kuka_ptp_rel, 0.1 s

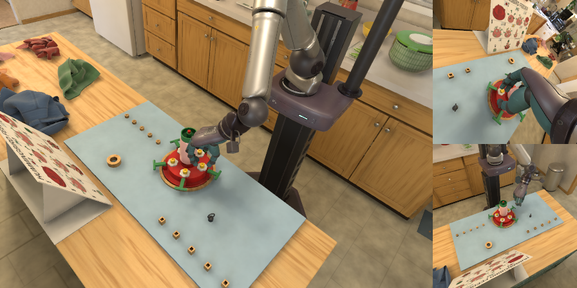R joints 22 37 38 108 -76 58 125, 536 -38 187, 1 1 -100, 46 -89 0, 24, tips 15 27 124, 24 66 125, 6 67 125, -10 40 65, -21 39 59. Torso joints 798. Base. Camera 987 322 843, -58 -41 -71, -64 76 9

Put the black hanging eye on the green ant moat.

PTP_REL {A1 -3.28, A2 2.94, A3 -0.76, A4 -3.83, A5 1.84, A6 3.41, A7 2.84}
GRIP(25.6)
SET_thumb({thumb_x 0.0, thumb_y -2.4, thumb_z 0.6})
SET_index({index_x 0.3, index_y 2.3, index_z 0.3})
SET_middle({middle_x 0.0, middle_y 2.4, middle_z 0.2})
SET_little({little_x -0.2, little_y -0.5, little_z 1.2})
